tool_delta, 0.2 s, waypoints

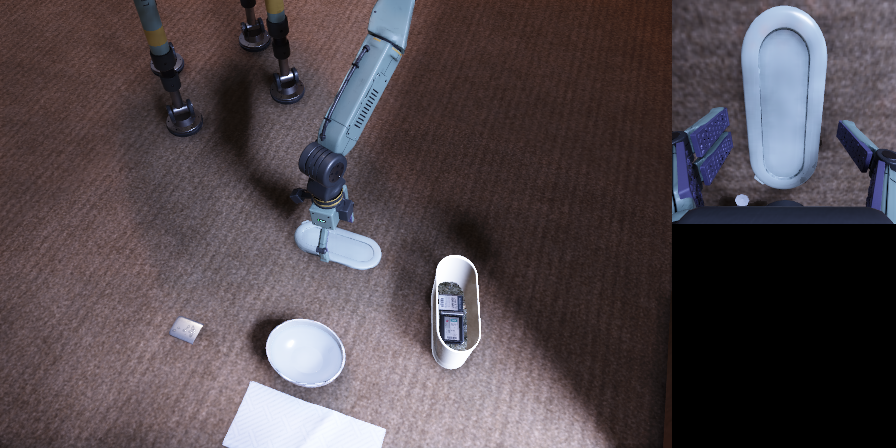R -20 1005 631, 7 100 -3, -37 0 -93, 105. Camera 1039, -1 83 55, 100 2 0

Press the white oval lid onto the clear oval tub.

R499501519501499500500
